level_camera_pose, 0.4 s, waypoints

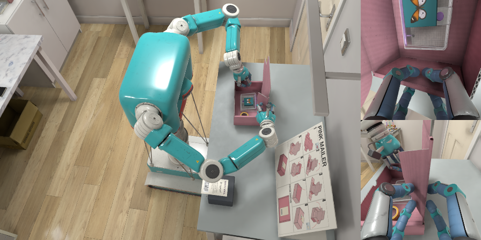R 257 1218 793, 10 33 94, 68 67 -31, 30, tips 0 -23 122, 21 0 122, 0 21 122, -20 0 122. L 201 1299 1006, 38 92 -6, -74 26 -62, 11, tips 0 12 122, 12 0 122, 0 -12 123, -12 0 122. Base. Camera 2160, -11 85 52, 99 12 0
R564805448510533594568567469030t500500500i500500500m500500500r500500500 L550825501538592494426526438011t500500500i500500500m500500500r500500500 B500500500

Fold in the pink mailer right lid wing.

R563805439511534593568566468044t500494501i504500501m500504501r496500501 L550826501537593495426526438017t500504500i504500500m500496500r496500500
